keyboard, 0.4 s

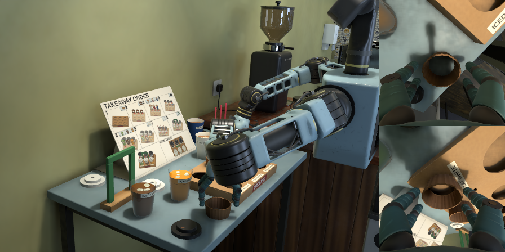R 179 536 1448, -33 94 -12, 37 1 -93, 78, tips 19 -48 131, 19 47 131, -19 48 131, -19 -48 131. L 109 564 1067, 1 100 0, 100 -1 3, 86, tips 19 51 131, 19 -51 132, -19 -51 131, -19 51 131. Base. Camera 612, 1 30 95, 100 -4 0

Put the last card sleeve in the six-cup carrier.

R> a48 r45 w41 i4 l10 z8 L> f10
